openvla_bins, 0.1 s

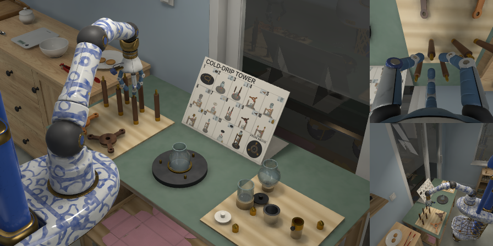R -212 -140 2083, 0 82 57, -27 -55 79, 35, tips 0 -26 146, 22 13 146, -22 13 146. Base. Camera 1256, -1 -82 -57

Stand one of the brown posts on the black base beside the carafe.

129 133 131 128 128 128 64 128 128 128 128 128 128 128 128 128 128 128 128
